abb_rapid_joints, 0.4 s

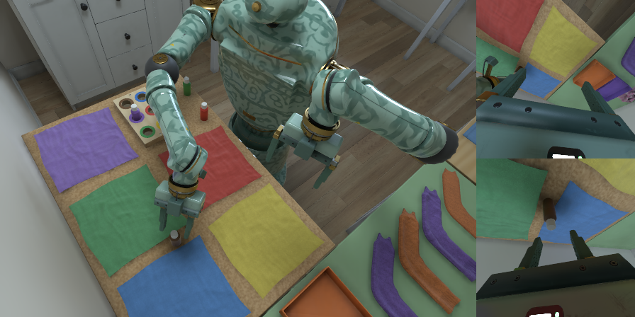R joints 108 -10 -89 50 -133 79 -158, 697 112 893, 50 19 -85, -34 94 1, 55. L joints 141 58 -87 112 -121 135 -169, 472 279 1084, 21 2 -98, -8 100 0, 110. Torso joints 179. Base. Camera 841 314 1636, -48 -23 -85, -58 81 11
T_ROB_R: MoveAbsJ [107.9,-9.5,-89.5,50.5,-132.9,79.1,-157.7], vmax, fine, tool0;
T_ROB_R: g_MoveTo 54.7;
T_ROB_L: MoveAbsJ [141.4,58.0,-87.4,111.8,-121.0,135.0,-169.4], vmax, fine, tool0;
T_ROB_L: g_MoveTo 110.0;
Set_torso [179.4];
Set_base [0.0,0.0,0.0];

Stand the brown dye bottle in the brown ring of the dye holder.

T_ROB_R: MoveAbsJ [105.0,-9.2,-90.7,50.6,-134.1,76.1,-155.9], vmax, fine, tool0;
